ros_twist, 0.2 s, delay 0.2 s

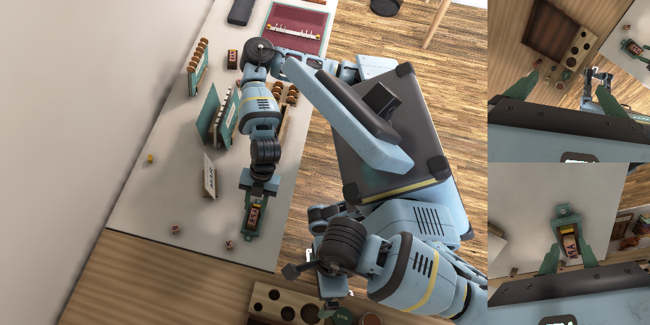R 415 44 52, 9 33 -94, -96 29 0, 38. L 323 380 336, 0 0 -100, 0 -100 0, 110. Base. Camera 539 675 1238, -7 -55 -83, -100 5 5

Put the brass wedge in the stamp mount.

right_twist: {linear: {x: 0.170, y: -0.113, z: 0.111}, angular: {x: -0.28, y: 0.00, z: 1.03}}
right_gripper: {position: 0.038}
left_twist: {linear: {x: 0.000, y: 0.000, z: 0.000}, angular: {x: 0.00, y: 0.00, z: 0.00}}
left_gripper: {position: 0.110}
cmd_vel: {linear: {x: 0.000, y: 0.000}, angular: {z: 0.00}}
